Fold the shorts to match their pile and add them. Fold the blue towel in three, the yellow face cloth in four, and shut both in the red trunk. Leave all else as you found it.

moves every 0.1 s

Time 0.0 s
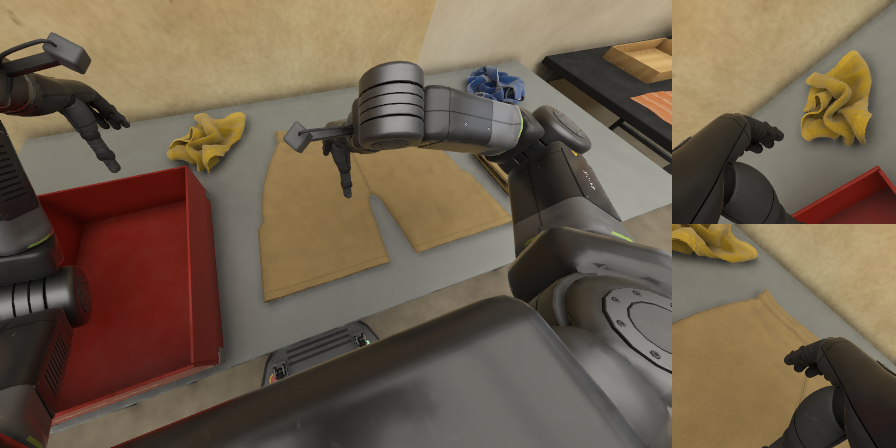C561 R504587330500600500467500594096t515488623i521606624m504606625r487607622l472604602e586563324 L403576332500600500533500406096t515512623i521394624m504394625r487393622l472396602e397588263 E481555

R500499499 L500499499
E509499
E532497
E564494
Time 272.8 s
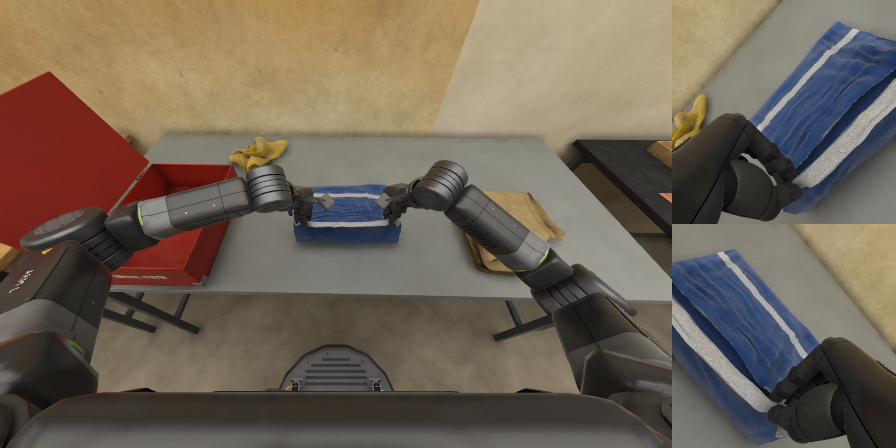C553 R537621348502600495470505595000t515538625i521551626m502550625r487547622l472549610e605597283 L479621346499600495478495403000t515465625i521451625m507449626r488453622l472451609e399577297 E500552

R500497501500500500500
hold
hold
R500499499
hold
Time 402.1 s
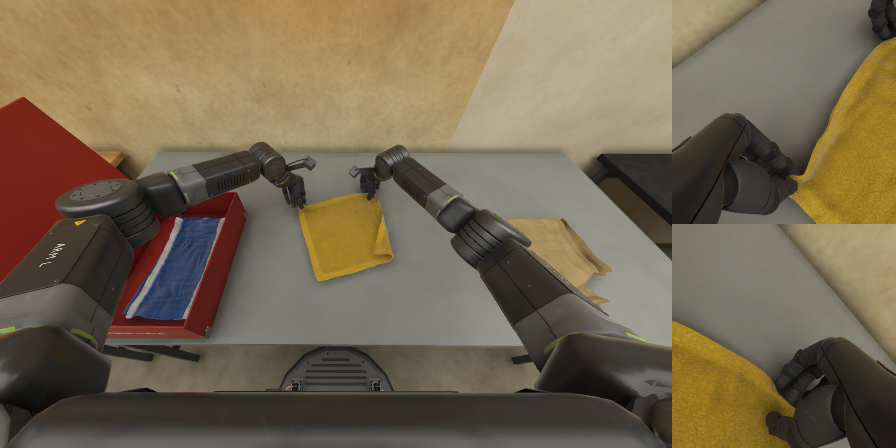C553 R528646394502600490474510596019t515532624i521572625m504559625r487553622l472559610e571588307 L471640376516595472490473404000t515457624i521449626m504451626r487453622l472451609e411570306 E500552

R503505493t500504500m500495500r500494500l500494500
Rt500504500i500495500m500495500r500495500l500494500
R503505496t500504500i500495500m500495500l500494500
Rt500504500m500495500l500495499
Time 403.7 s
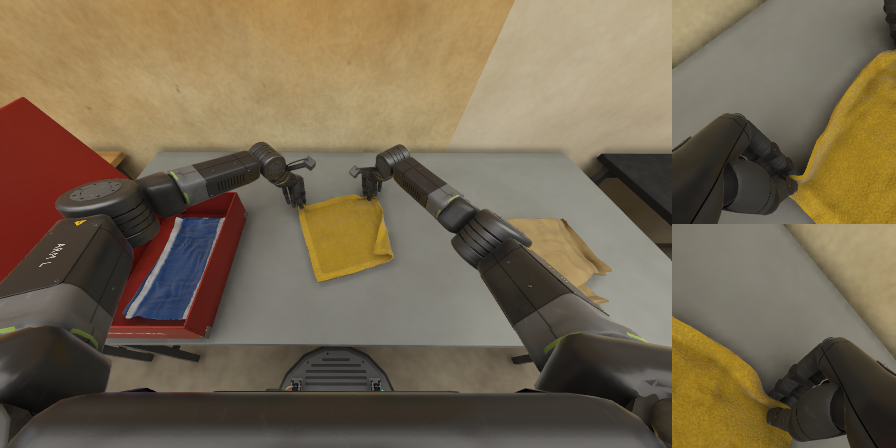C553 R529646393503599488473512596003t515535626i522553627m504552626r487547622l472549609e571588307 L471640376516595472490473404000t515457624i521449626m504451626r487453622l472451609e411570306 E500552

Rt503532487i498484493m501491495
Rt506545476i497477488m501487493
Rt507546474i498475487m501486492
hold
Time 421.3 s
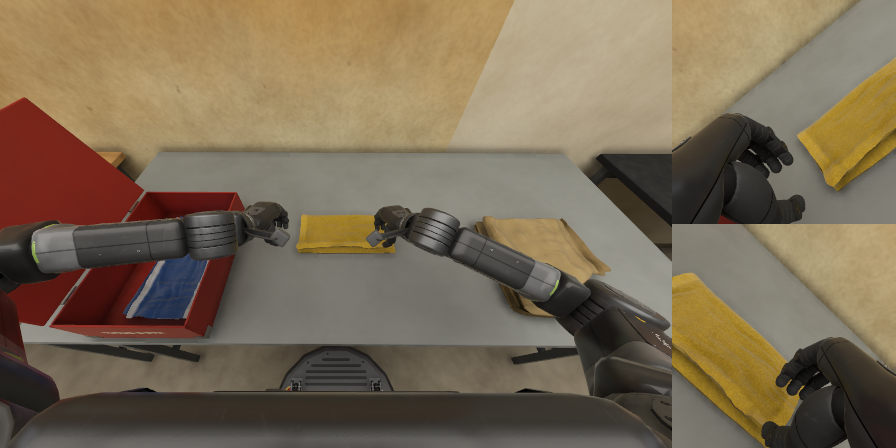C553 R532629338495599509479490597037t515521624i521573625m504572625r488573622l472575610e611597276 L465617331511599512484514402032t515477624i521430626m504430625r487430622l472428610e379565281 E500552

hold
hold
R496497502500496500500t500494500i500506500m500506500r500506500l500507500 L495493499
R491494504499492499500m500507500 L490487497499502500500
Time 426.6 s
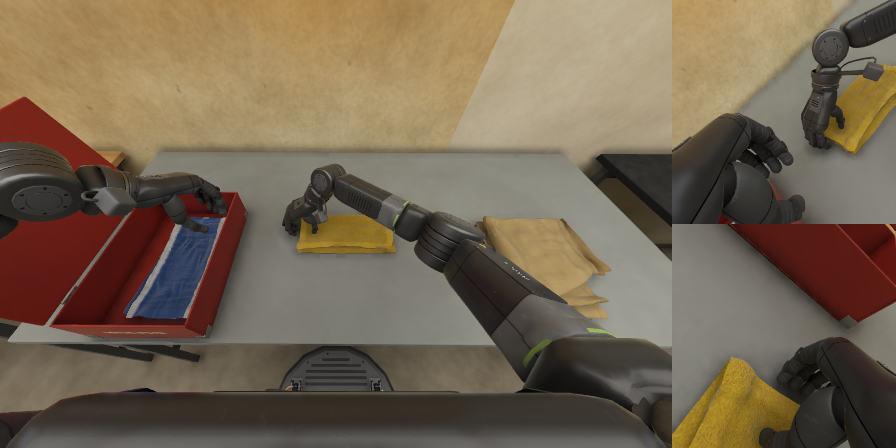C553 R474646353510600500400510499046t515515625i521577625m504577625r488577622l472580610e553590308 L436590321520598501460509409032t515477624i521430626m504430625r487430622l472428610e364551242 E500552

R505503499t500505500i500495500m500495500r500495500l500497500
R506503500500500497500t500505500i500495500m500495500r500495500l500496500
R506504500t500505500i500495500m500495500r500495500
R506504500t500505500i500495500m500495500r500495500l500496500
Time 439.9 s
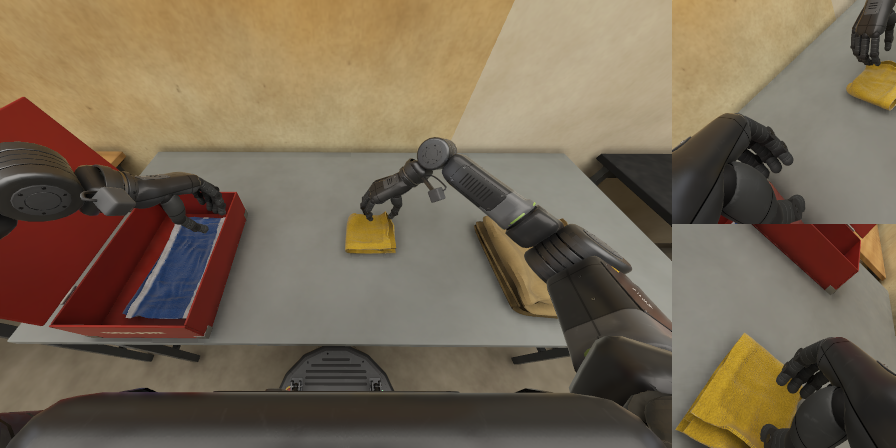C553 R531626353505600500400505500042t515518624i521575625m504575625r488576621l472578609e600585296 L436590321519598501460509409032t515477624i521430626m504430625r487430622l472428610e363551241 E500552

R480498500500500497500
R481500500500500497500
R481501499501500497500
R481503499501500497500
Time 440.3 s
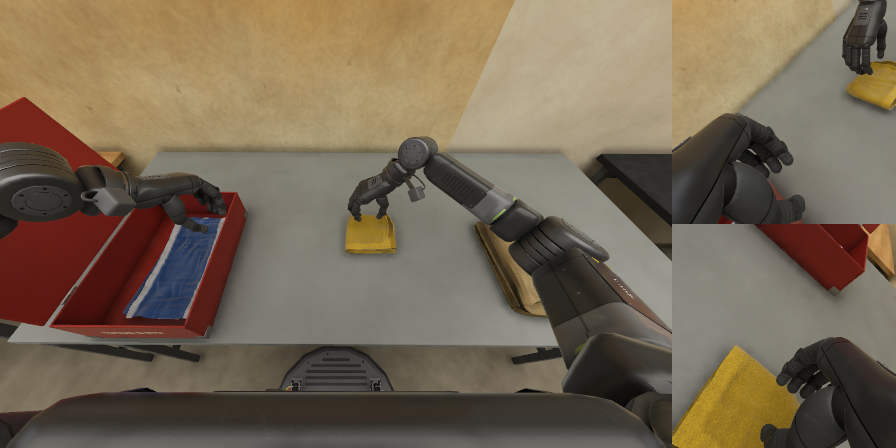C553 R524626353509600500400509500042t515518624i521575625m504575625r488576621l472578609e595585300 L436590321520598501460509409032t515477624i521430626m504430625r487430622l472428610e364551241 E500552

R483503499500500497500
R485504500500500497500
R488503500500500498500
R491502500
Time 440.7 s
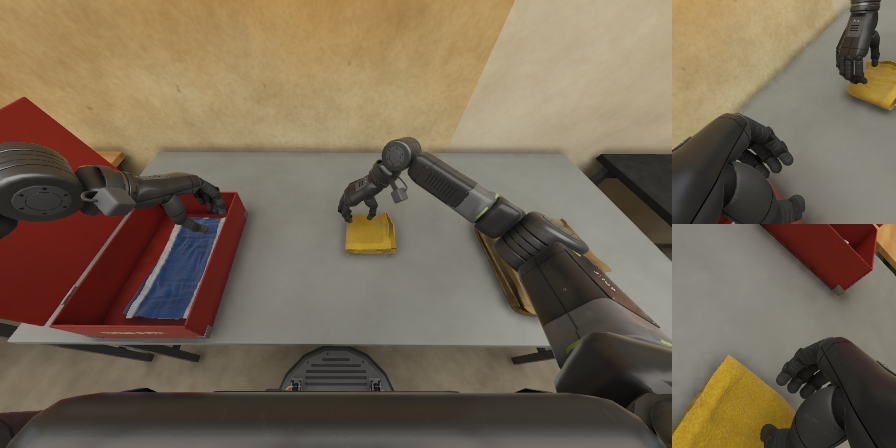C553 R517628353514599500401514500042t515518624i521575625m504575625r488576621l472578609e589585303 L436590321520598501460509409032t515477624i521430626m504430625r487430622l472428610e364551241 E500552

hold
hold
hold
hold
hold
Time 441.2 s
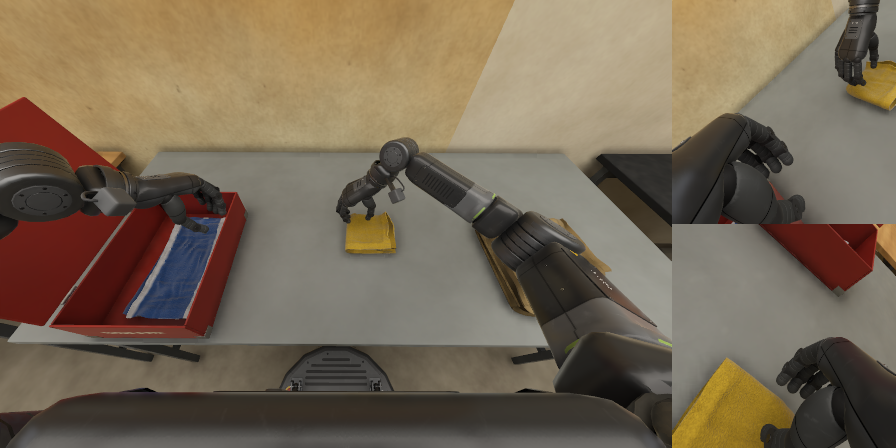C553 R516628353513599500401513500042t515518624i521575625m504575625r488576621l472578609e588585303 L436590321519598501460509409032t515477624i521430626m504430625r487430622l472428610e364551241 E500552

R501500499500500499500
hold
hold
hold
R500503500t500495500i500505500m500505500r500505500l500505500
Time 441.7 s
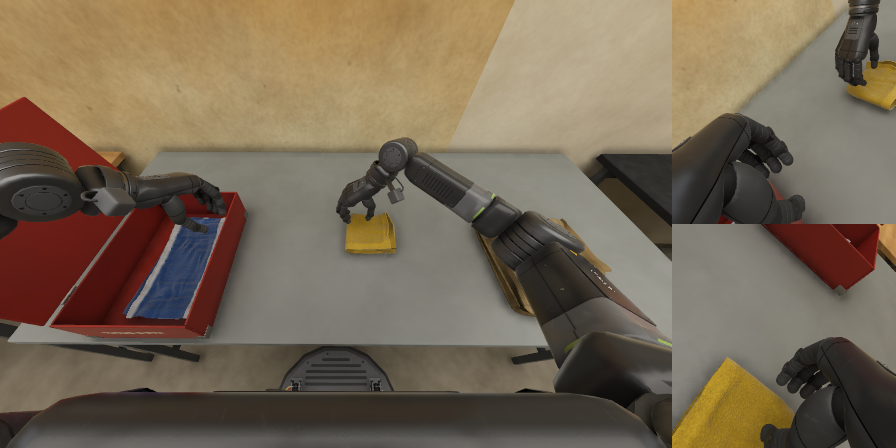C553 R516629353514599500401514500042t515518624i521575625m504575625r488576621l472578609e588585303 L436590321520598501460509409032t515477624i521430626m504430625r487430622l472428610e364551241 E500552

R498509499500501498500
R495514499500501496500
R493516500500501496500
R493518500500502496500
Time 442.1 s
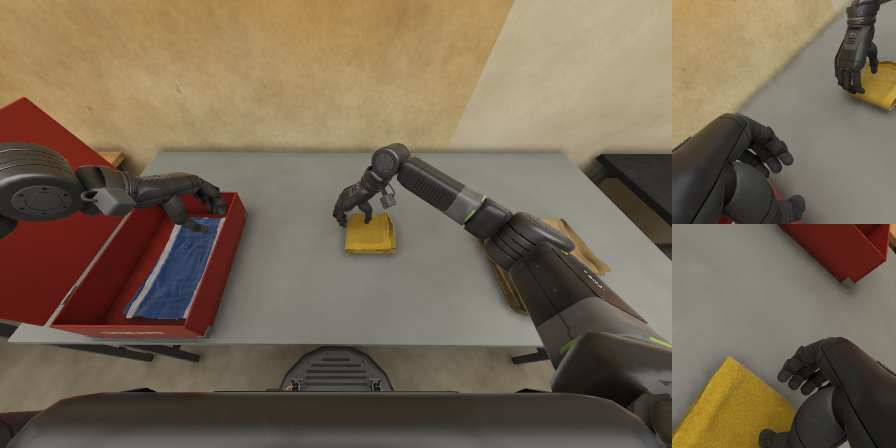C553 R514634353519598500402519501051t515513624i521580625m504580625r488580621l472583609e585587304 L436590321520598501460509409032t515477624i521430626m504430625r487430622l472428610e364551241 E500552

R494518499500502496500
R496514499501501496500
R497509499
R499504499500500499500
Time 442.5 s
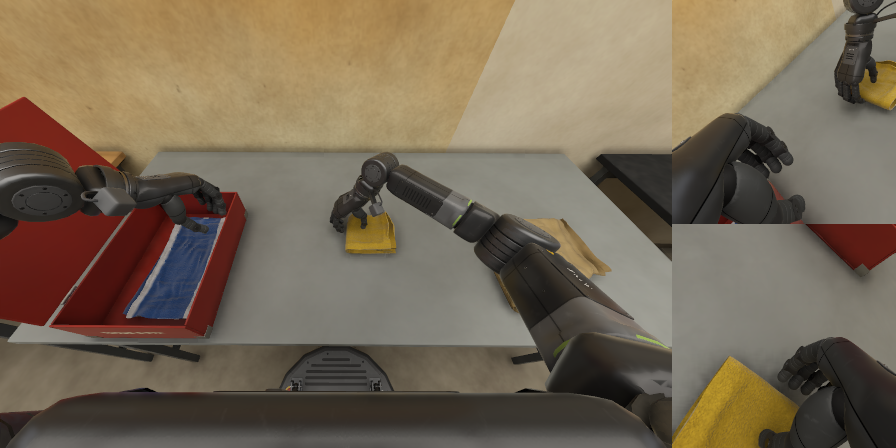C553 R512640353524597500403524503051t515513624i521580625m504580625r488580621l472583609e581588304 L436590321520598501460509409032t515477624i521430626m504430625r487430622l472428610e364551241 E500552

hold
R501499500
hold
R501500499
R501502499
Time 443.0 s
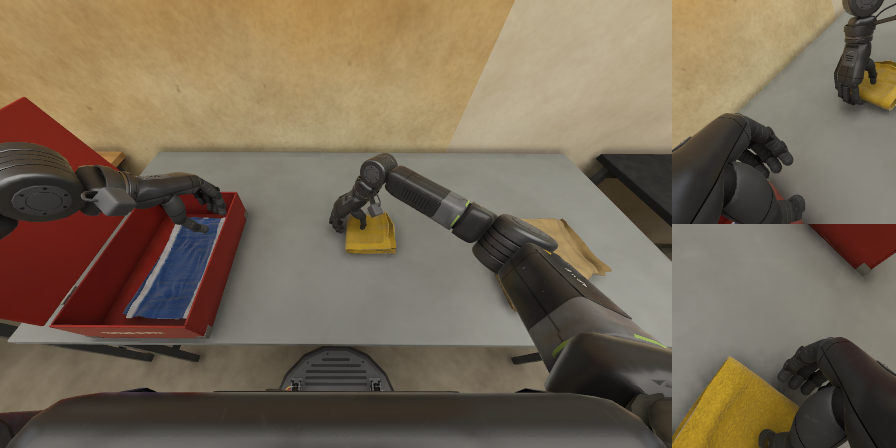C553 R512641353524597499403524503051t515513624i521580625m504580625r488580621l472583609e581588304 L436590321520598501460509409032t515477624i521430626m504430625r487430622l472428610e364551241 E500552

R501506499
R501507500
R501507500
R501507500
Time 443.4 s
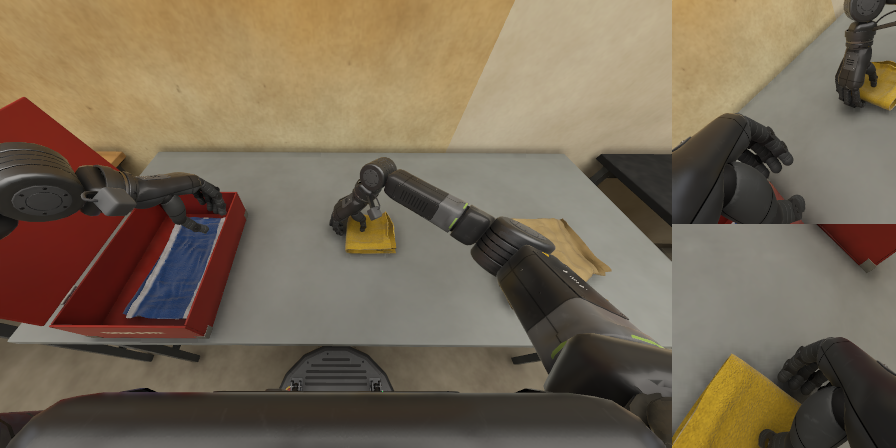C553 R512644353524597499403524503052t515513624i521580625m504580625r488580621l472583609e581590304 L436590321520598501460509409032t515477624i521430626m504430625r487430622l472428610e364551241 E500552

R501507499
hold
R501503499
hold
Rt500501500i500502500
Rt500504500i500498500m500498500r500498500l500497500
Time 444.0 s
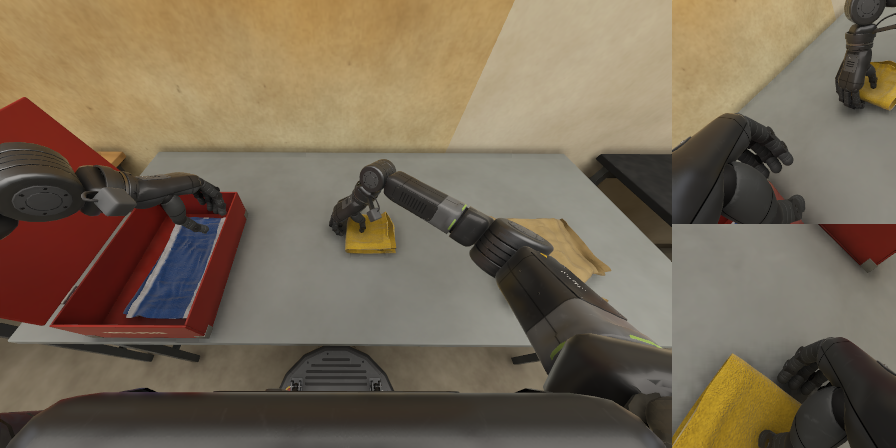C553 R512645354523597499403523503051t515513624i521578625m504580625r488580621l472583609e580590304 L436590321520598501460509409032t515477624i521430626m504430625r487430622l472428610e364551242 E500552

R503503499500500498500t500506500i500496500m500495500r500495500l500494500
R504503499500500497500
R504503499500500496500t500505500i500496501m500495500r500495500l500494500
R504503499500500496500t500504500i500496501m500495500r500496500l500494500
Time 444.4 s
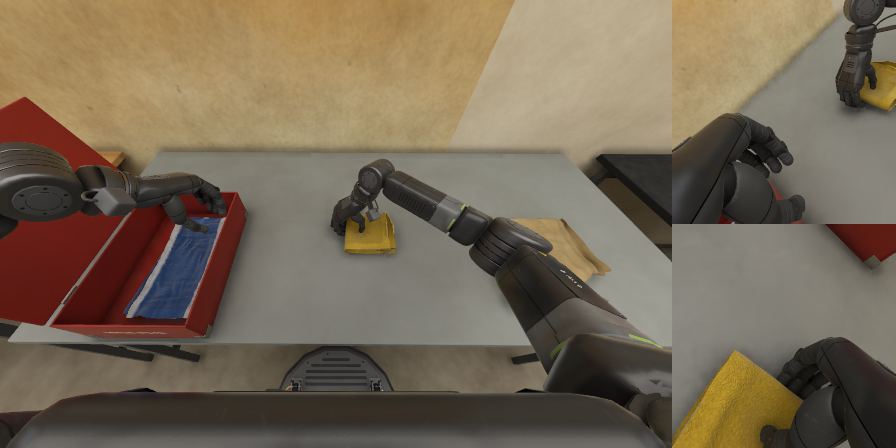C553 R512645353526597500403526503042t515517624i521574625m504574625r488575621l472576609e580590304 L436590321520598501460509409032t515477624i521430626m504430625r487430622l472428610e364551242 E500552

R505503499t500504500m500495500r500496500l500495500
R505504499500500497500t500504500i500495500m500495500r500496500l500495500
R505504499499500496500t500505500i500495500m500495500r500496500l500495500
R505503499499500496500t500505500i500495500m500495500r500496500l500495500
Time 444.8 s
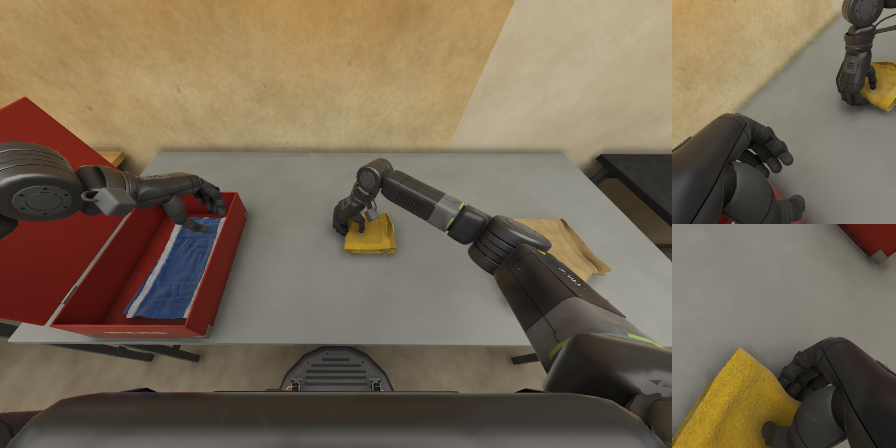C553 R513646353530595499405530503031t515521625i521567625m504567625r488570621l472568609e579589305 L436590321520598501460509409032t515477624i521430626m504430625r487430622l472428610e364551242 E500552

R505503499500500496500t500505500i500496500m500495500r500496500l500495500
R505503499500500496500t500506500i500496500m500495500r500496500l500495500
R504503499500500497500t500506500i500497501m500495500r500496500l500495500
R504502499500500497500t500506500i500497501m500495500r500496500l500495500
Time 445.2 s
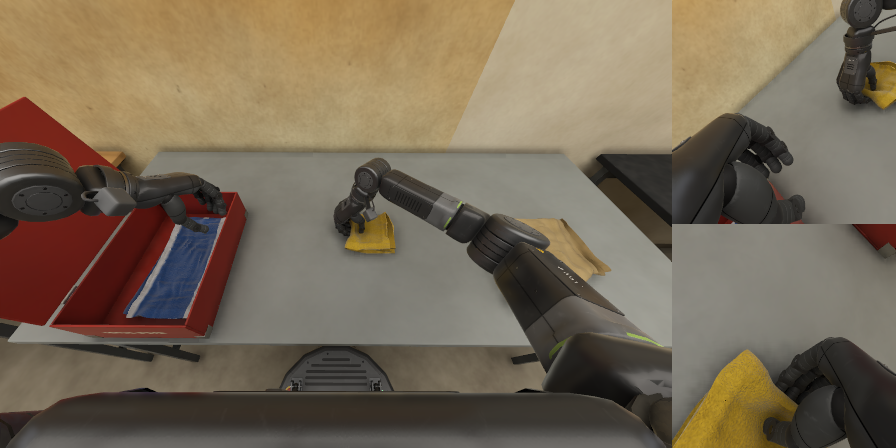C553 R514646353534594499406534503021t515525625i521562625m504562625r488565621l472562609e579589305 L436590321520598501460509409032t515477624i521430626m504430625r487430622l472428610e364551242 E500552

R505503499500500497500t500507499i500496500m500495500r500496500l500495500
R505503499500500497500t500508499i500495500m500495500r500496500l500495500
R504503499500500497500t500508499i500495500m500495500r500496500l500495500
R504503499500500497500t500502500i500495500m500495500r500496500l500495500
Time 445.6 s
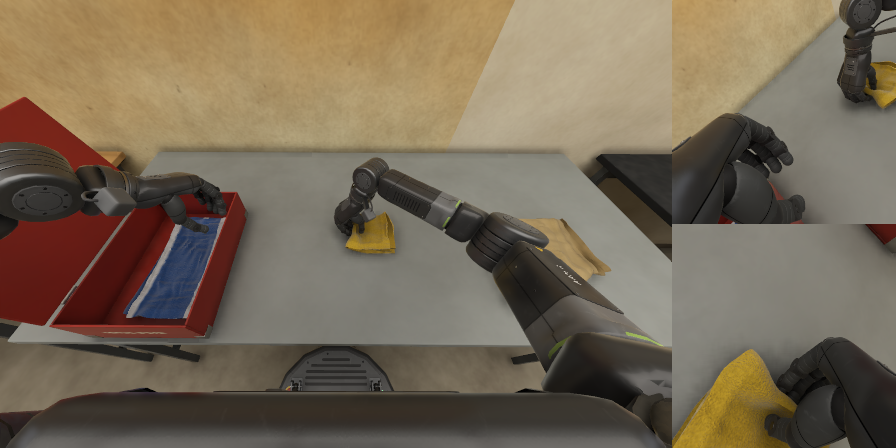C553 R515646353538593500407538503013t515528625i521557626m504557626r488560621l472556609e578588306 L436590321520598501460509409032t515477624i521430626m504430625r487430622l472428610e364551242 E500552

R505503499499500497500i500494500m500494500r500496500l500495500
R505503499499500497500t500502499i500494499m500494499r500496500l501495500
Ri500494499m500493499r500496500l501495500
Ri500494499m500493499r500496500
